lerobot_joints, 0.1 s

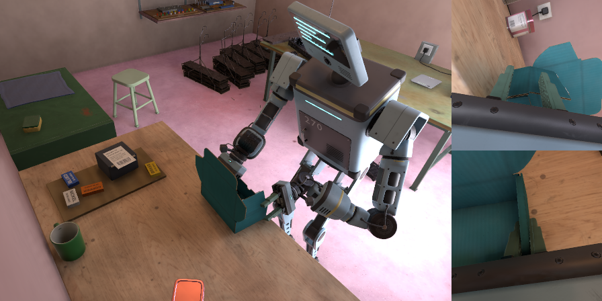R joints 55 5 -32 109 -5 -94 31, 589 -106 926, 72 -3 -69, -1 -100 2, 11. L joints 50 26 -57 118 -47 -71 134, 553 125 964, 100 8 2, 2 -47 88, 42. Torso joints 431. Base. Camera 1120 537 1772, -51 -58 -63, -78 63 5
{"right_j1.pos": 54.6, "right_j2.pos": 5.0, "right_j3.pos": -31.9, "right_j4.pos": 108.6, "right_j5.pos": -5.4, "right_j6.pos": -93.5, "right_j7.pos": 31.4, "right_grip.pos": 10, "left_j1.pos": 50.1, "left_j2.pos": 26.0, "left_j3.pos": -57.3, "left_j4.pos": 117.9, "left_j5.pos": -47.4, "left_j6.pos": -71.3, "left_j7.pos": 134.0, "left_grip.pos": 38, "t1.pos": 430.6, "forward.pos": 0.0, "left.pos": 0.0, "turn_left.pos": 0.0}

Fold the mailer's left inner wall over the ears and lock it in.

{"right_j1.pos": 52.9, "right_j2.pos": 7.0, "right_j3.pos": -31.9, "right_j4.pos": 110.7, "right_j5.pos": -1.1, "right_j6.pos": -88.9, "right_j7.pos": 28.1, "right_grip.pos": 5, "left_j1.pos": 54.0, "left_j2.pos": 25.6, "left_j3.pos": -60.0, "left_j4.pos": 115.2, "left_j5.pos": -44.5, "left_j6.pos": -73.2, "left_j7.pos": 122.2, "left_grip.pos": 38, "t1.pos": 430.5, "forward.pos": 0.0, "left.pos": 0.0, "turn_left.pos": 0.0}
